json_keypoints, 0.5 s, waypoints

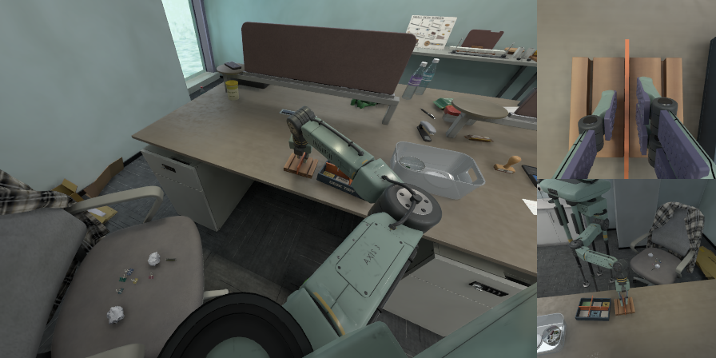R 777 -393 812, 32 -32 -89, -70 -71 0, 18. Base. Camera 231 -29 1331, 65 -25 -72, -36 -93 0
{"arm": {"points": [738.0, -354.7, 919.2, 790.4, -379.2, 812.4, 763.6, -406.5, 812.3]}, "base": [0.0, 0.0, 0.000]}

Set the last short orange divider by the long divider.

{"arm": {"points": [737.5, -354.5, 906.8, 790.0, -378.9, 799.9, 763.1, -406.2, 799.8]}}
